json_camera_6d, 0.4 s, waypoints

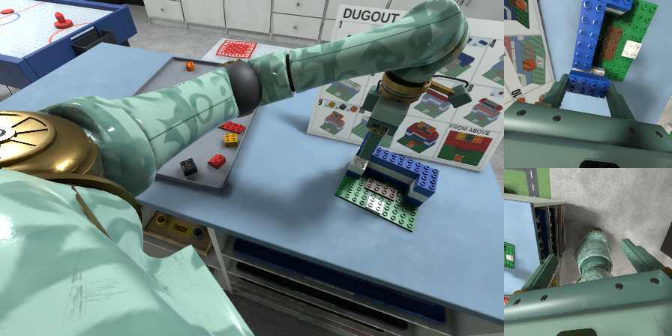R 359 243 -7, 0 63 78, 2 78 -63, 110. L 251 -53 490, 1 62 78, -55 65 -52, 62. Base. Head 50 51. Camera 443, 0 -63 -78
{"right": {"position": [0.359, 0.243, -0.007], "rotation": [1.000, -0.018, 0.015, 0.023, 0.779, -0.627], "gripper": 0.110}, "left": {"position": [0.251, -0.053, 0.490], "rotation": [0.835, 0.425, -0.348, -0.550, 0.655, -0.519], "gripper": 0.062}, "base": [0.000, 0.000, 0.000], "head": [0.866, 0.893]}

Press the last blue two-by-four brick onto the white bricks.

{"right": {"position": [0.359, 0.243, -0.007], "rotation": [1.000, -0.018, 0.015, 0.023, 0.779, -0.627], "gripper": 0.110}, "left": {"position": [0.250, -0.055, 0.491], "rotation": [0.837, 0.423, -0.347, -0.547, 0.656, -0.520], "gripper": 0.052}, "base": [0.000, 0.000, 0.000], "head": [0.865, 0.893]}
